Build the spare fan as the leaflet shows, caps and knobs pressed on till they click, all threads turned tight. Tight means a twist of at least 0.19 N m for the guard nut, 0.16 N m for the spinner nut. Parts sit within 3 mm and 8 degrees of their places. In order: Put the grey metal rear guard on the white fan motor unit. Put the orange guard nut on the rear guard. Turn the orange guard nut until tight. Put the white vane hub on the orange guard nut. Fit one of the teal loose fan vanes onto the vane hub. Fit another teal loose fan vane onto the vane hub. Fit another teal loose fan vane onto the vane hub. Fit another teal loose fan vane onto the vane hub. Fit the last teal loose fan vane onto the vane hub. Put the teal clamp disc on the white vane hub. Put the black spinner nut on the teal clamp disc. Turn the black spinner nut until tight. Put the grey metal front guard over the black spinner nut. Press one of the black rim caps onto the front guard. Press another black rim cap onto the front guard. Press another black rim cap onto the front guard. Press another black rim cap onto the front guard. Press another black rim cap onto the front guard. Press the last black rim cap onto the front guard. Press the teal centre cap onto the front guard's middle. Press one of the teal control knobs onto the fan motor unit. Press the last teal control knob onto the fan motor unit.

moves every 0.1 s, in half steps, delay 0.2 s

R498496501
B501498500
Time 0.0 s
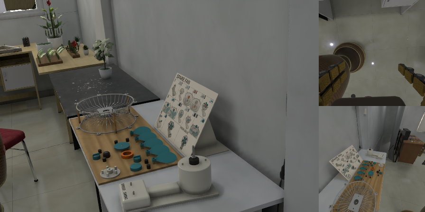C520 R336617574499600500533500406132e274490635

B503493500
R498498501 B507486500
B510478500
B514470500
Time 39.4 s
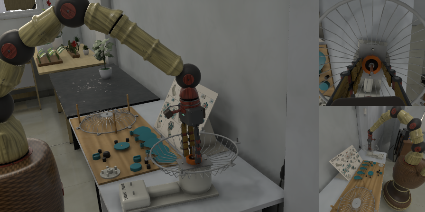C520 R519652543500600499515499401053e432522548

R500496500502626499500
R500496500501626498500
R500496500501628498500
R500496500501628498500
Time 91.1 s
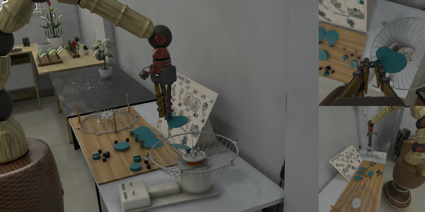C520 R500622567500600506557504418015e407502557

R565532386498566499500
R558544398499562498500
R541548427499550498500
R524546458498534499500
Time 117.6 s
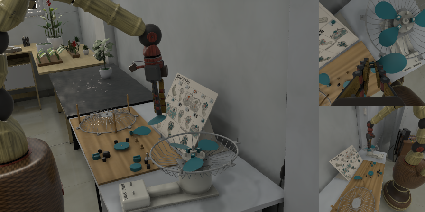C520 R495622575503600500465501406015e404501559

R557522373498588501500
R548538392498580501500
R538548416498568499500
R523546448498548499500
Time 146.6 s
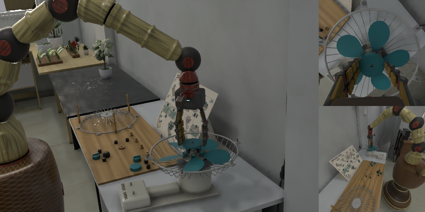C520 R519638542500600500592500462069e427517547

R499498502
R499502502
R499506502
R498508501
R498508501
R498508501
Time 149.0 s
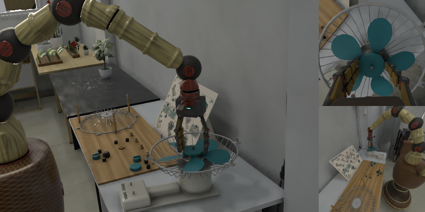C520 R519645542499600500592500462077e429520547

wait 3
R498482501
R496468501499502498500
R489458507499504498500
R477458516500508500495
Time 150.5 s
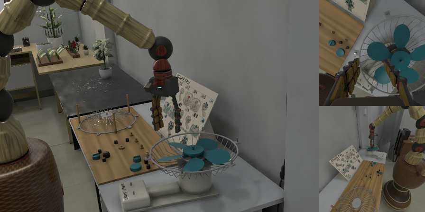C520 R494630564501600499579499439067e403501557

R393512587502528501500
R393516587502528501496
R395522586501528504500
R397528585501528504495
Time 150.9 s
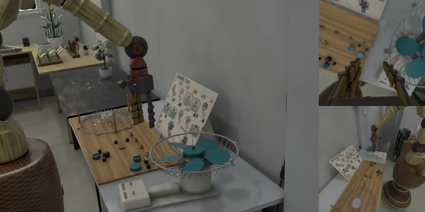C520 R472632582501600499566499425060e390497562

R398536583502528501500
R397544581502528501496
R401552578502528501500
R406564575503528503496
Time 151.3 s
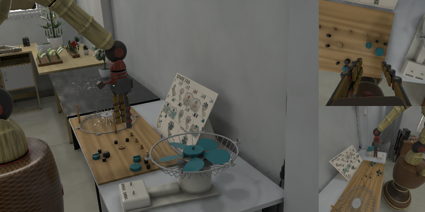C520 R454637597501600499552499414053e384496566

R420572565502526501500
R433578551502524501500
R453566535502518501500
R473552522502514501497
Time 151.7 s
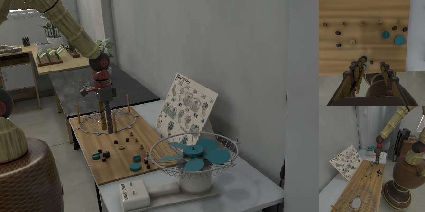C520 R434652614501600499532498405045e383500576

R487546512502510501500
R489550505502510501500
R492552502502508501500
R496544501502506499500
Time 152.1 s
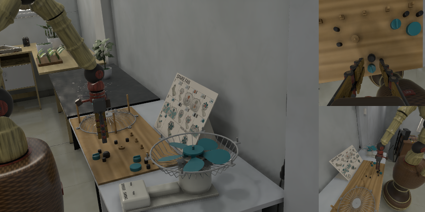C520 R429662618500600499524499403042e387504582

R498526499
hold
R499496498
hold
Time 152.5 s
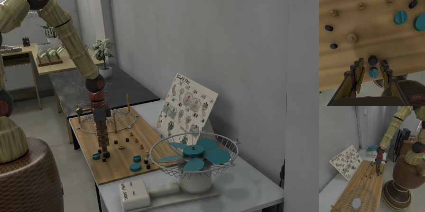C520 R428672619500600500519500402042e391509586

hold
hold
hold
R501498496
hold
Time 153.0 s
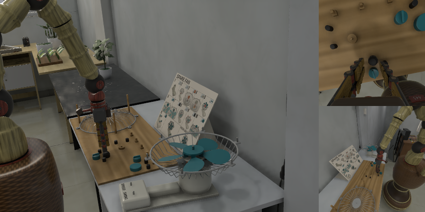C520 R428671619500600500519500402042e391509586

hold
hold
R503512495500502500500
R505528495500504500500
R505538495
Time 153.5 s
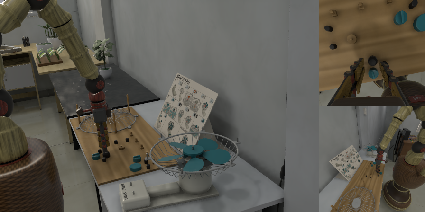C520 R428672618500600500519500402042e392510587

R503534497
R499520496
hold
hold
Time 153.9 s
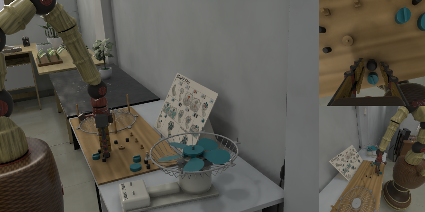C520 R429679618500600500517500402042e397514590

R499496498500500500460
R499498498500500500460
R500498500500500500460
hold
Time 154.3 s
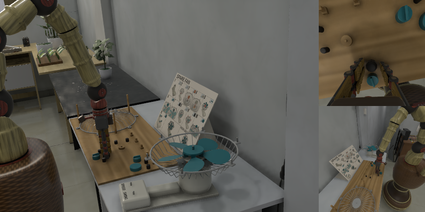C520 R429680618500600500518500402042e397514590

hold
R499496496500500500460
hold
hold
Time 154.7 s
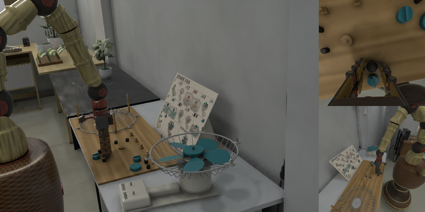C520 R429680618500600500518500402034e397514590

hold
hold
hold
hold
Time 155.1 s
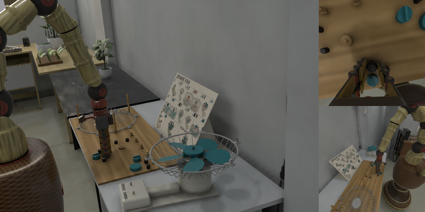C520 R429680618500600499517499402029e397514590

hold
hold
R499478498502496499500
R499460498502492499500
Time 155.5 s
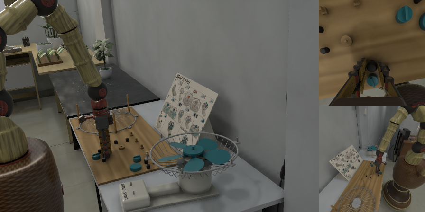C520 R429680618500600499518499402029e397514590

R501450498500486500500
R502454493500480500500
R510448489500472500500
R520434482500462500500
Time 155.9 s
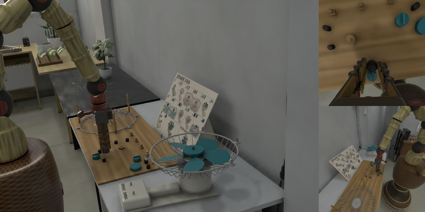C520 R430672617500600500527500404029e392509586

R539414467500448500500
R553404451500436500500
R570404438500430500500
R581412431498428499500
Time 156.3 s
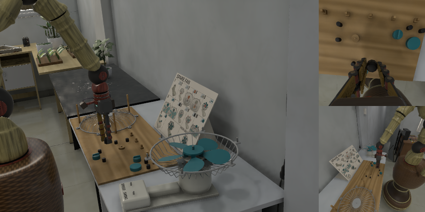C520 R437656612500600501558501418029e387501576

R590424424498426499500
R595432421498424499500
R598440416498424499500
R600446416497424497500
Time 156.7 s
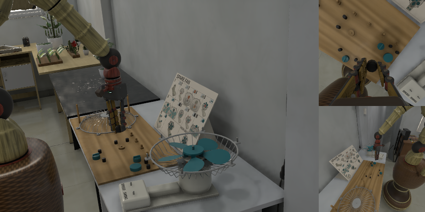C520 R454641597499600501591501458029e386497566

R601454413499426498500
R602458411499426498500
R602464409499424498500
R604468410497424497500
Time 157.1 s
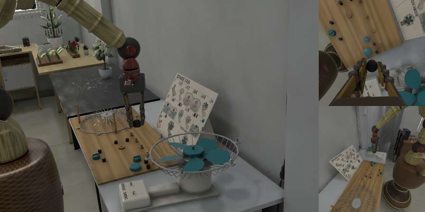C520 R474631580499600501600501509029e393498561

R604476410497424497500
R606482410499426496500
R606492410499426498500
R604498410499426498500
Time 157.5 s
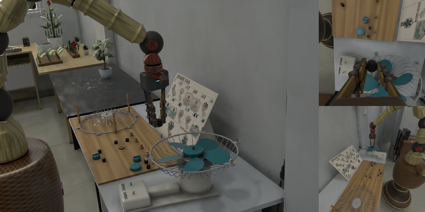C520 R496626562499600501581500558029e406502555

R594512419499432498500
R578524434499442496500
R552530455499458496500
R529530476497472497500
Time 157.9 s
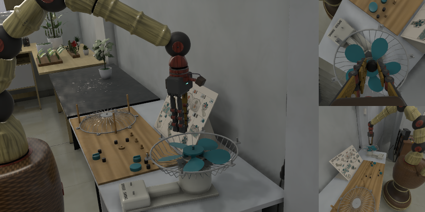C520 R515628546499600501546500589029e421511549

R510532491498482499500
R502534499499490498500
R498524501499496498500
hold
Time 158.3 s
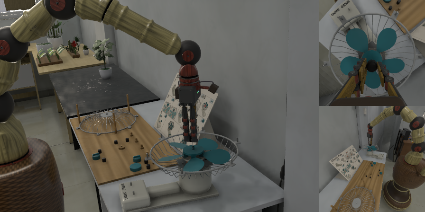C520 R519635543499600500532500595029e426516547

R498496501
R496496501500500500500
hold
R498500501
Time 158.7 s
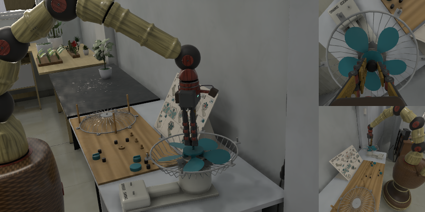C520 R519636542500600500531500595029e426516547

R498502501
R498506501
R498506501
R498506501
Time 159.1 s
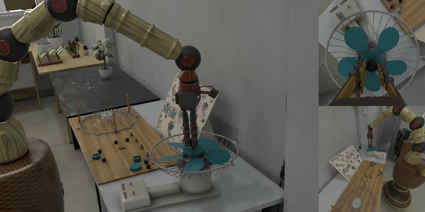C520 R519637542500600500531500595029e426517547

R496506501
R496510501
R496514501
R496516501
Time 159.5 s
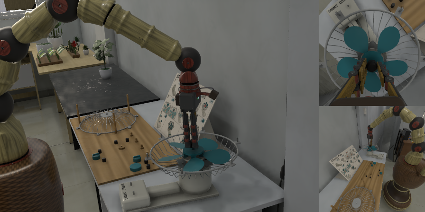C520 R519638542500600500531500595029e427517547

R498498501
hold
hold
hold
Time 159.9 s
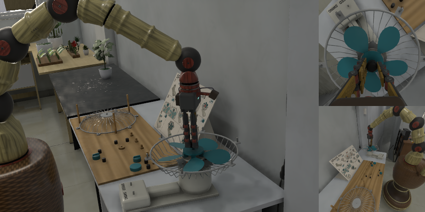C520 R520638542500600500531500595029e427518547

hold
hold
R494490502
R494484502
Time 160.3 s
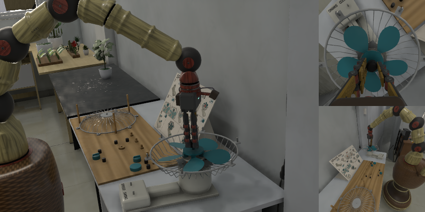C520 R519638542500600500531500595029e427517547

R496484501
hold
R499496502
hold
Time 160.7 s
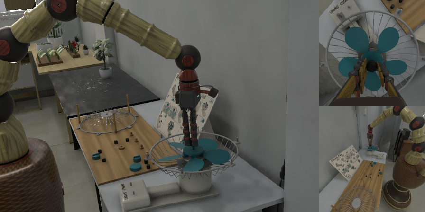C520 R519637542500600500531500595029e426516547

hold
hold
R496494501
R495494503
hold
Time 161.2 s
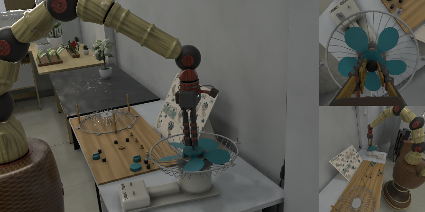C520 R519636542500600500531500595029e426516547

hold
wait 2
R498500501
R496504501
R496508501
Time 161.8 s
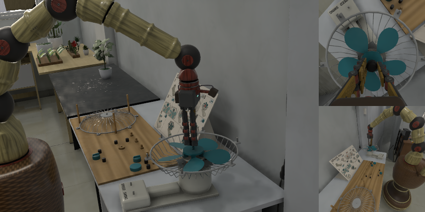C520 R519636543500600500531500595029e426516548

R498508501
R498508501
R498506501
R496506501
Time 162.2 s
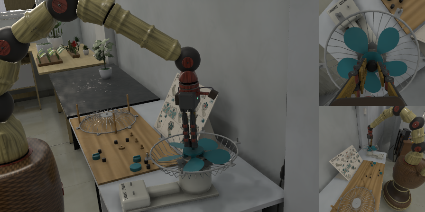C520 R519638543500600500531500595029e427517548

R496506501
hold
hold
R498498501500550500500
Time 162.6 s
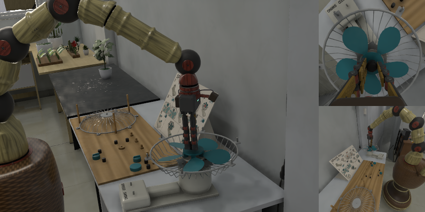C520 R519640543500600500531500595029e427518547

R498498501500598500500
R498498501500624500500
R498498501500626500500
R496498499500628500500
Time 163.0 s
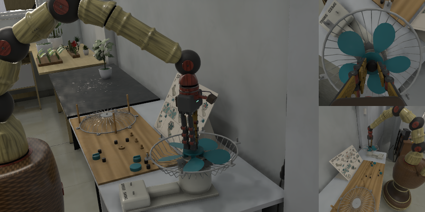C520 R519640543500600500568500573029e427518548

R496498499501628502500
R496498499501626502500
R496498499500626500500
R496498499500628500500
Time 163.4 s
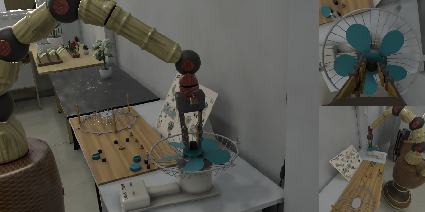C520 R519640543500600500600500493029e427518548

R494498500502628501500
R494498500502626501500
R494498500501626502500
R494498500501628502500
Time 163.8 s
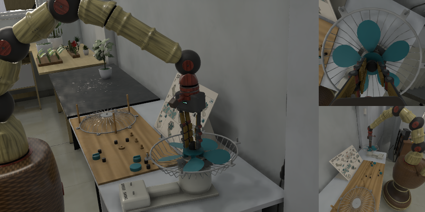C520 R519641543501600500557500418029e427518548

R494498500502628501500
R494498500502626501500
R492498502502626501500
R492498502502628501500
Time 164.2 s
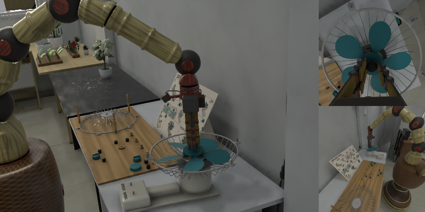C520 R519641543501600499473500404029e427518548

R492498502502628501500
R494498502502628501500
R495498503502626499500
R495498503502626499500
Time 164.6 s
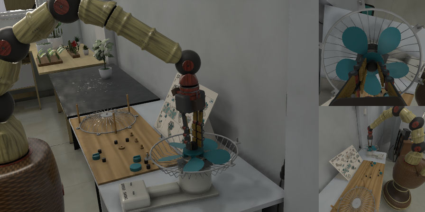C520 R519641542500600499408500461029e427518548

R495498503502626501500
R495498503502628499500
R497498503500628500500
R497498503502628501500
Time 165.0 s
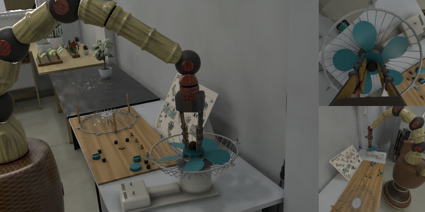C520 R519641542500600499411500546029e427518548

R497498503502618499500
R497498503500578500500
hold
R497498503502506499500
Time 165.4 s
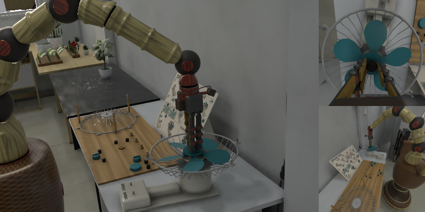C520 R519641543500600499468501595029e427518548

hold
hold
R498498501502500501510
hold
hold
